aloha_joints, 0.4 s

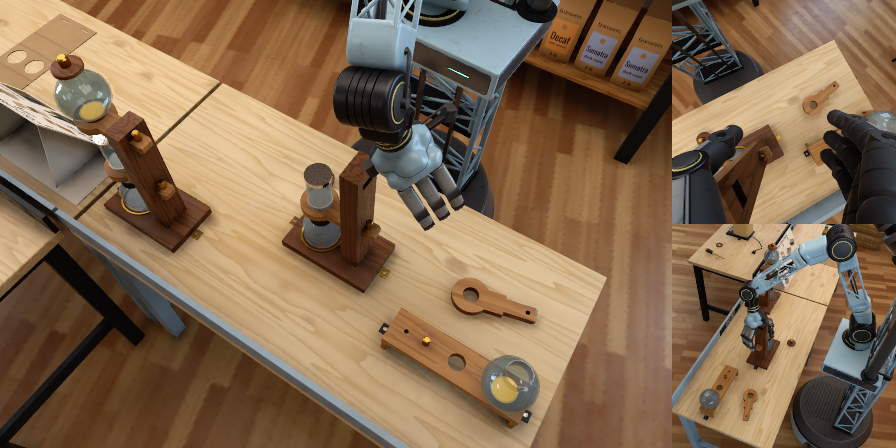R joints -13 21 10 113 -164 -62 130, 510 259 333, -34 19 -92, 46 89 2, 110, tips 0 -68 176, 30 65 178, 0 65 178, -30 66 178. Torso joints 525. Camera 1036 487 1116, -40 -33 -86, -61 80 -2
[-0.223, 0.369, 0.167, 1.970, -2.859, -1.076, 2.264, 0.72, 0.000, -0.068, 0.176, 0.030, 0.065, 0.178, 0.000, 0.065, 0.178, -0.030, 0.066, 0.178, 0.525]

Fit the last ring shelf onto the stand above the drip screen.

[-0.490, 0.406, -0.054, 1.949, -2.863, -1.077, 2.063, 0.72, 0.000, -0.069, 0.176, 0.030, 0.065, 0.178, 0.000, 0.065, 0.179, -0.030, 0.066, 0.178, 0.525]
